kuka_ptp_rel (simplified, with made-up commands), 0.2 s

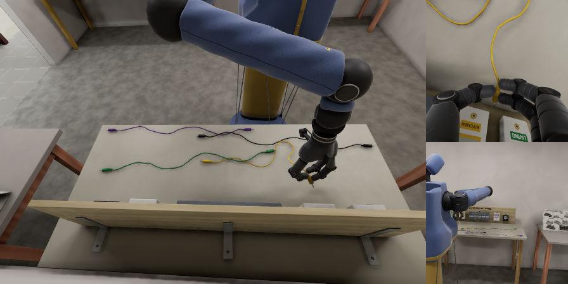R joints 94 15 -101 94 -72 -8 55, 811 81 935, 20 8 -98, -40 92 0, 3, tips 0 -14 160, 15 11 159, -15 12 162. Torso joints 732. Camera 1126 -166 1570, -55 -13 -83, -14 99 -6

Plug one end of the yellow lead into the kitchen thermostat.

PTP_REL {A1 1.92, A2 -1.99, A3 -4.15, A4 -5.49, A5 0.41, A6 6.51, A7 2.58}
GRIP(0.0)
SET_thumb({thumb_x 0.0, thumb_y 1.1, thumb_z -0.1})
SET_index({index_x 0.0, index_y -1.0, index_z 0.0})
SET_middle({middle_x 0.0, middle_y -0.9, middle_z 0.0})
